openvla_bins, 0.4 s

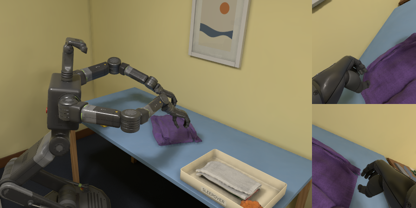R 153 130 1796, 14 89 43, 97 -21 12, 26, tips 15 26 124, 21 67 125, 4 67 125, -12 68 122, -28 69 109. L 99 20 2050, 14 90 42, -97 20 -12, 26, tips 15 -26 125, 21 -67 125, 4 -68 125, -12 -67 122, -28 -70 109. Base. Camera 1721, 3 -92 -40

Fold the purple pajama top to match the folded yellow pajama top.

126 127 127 128 128 128 70 128 128 128 128 128 128 128 128 128 128 128 128 128 128 128 126 127 127 128 128 128 69 128 128 128 128 128 128 128 128 128 128 128 128 128 128 128 152 128 128
